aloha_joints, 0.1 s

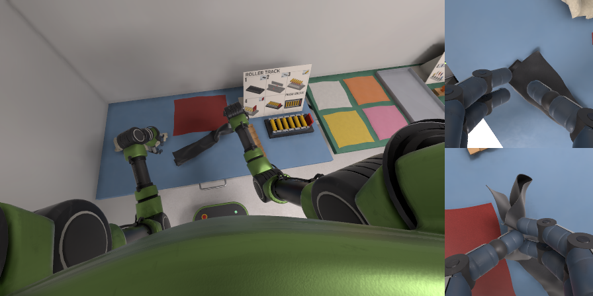R joints -12 11 85 -14 -59 -158, 593 -136 936, 0 0 -100, -99 12 0, 0, tips 0 -4 141, 12 7 144, -12 5 144. L joints 11 -4 110 24 -73 143, 493 258 979, 0 0 -100, 90 -44 0, 16, tips 0 17 145, 12 -16 147, -12 -16 147. Torso joints 781. Base. Head -9 66. Camera 93 -8 1764, 40 -6 -91, -15 -99 0
[0.194, -0.064, 1.911, 0.416, -1.280, 2.492, 0.12, 0.000, 0.017, 0.145, 0.012, -0.016, 0.147, -0.012, -0.016, 0.147, -0.209, 0.187, 1.490, -0.248, -1.021, -2.754, 0.00, 0.000, -0.004, 0.141, 0.012, 0.007, 0.144, -0.012, 0.005, 0.144, 0.781, 0.000, 0.000, 0.000, -0.149, 1.149]

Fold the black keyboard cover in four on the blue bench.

[0.172, -0.027, 1.779, 0.520, -1.278, 2.278, 0.18, 0.000, 0.021, 0.145, 0.012, -0.020, 0.147, -0.012, -0.020, 0.147, -0.209, 0.187, 1.489, -0.248, -1.021, -2.754, 0.00, 0.000, 0.015, 0.129, 0.012, -0.011, 0.135, -0.012, -0.010, 0.136, 0.781, 0.000, 0.000, 0.000, -0.149, 1.149]
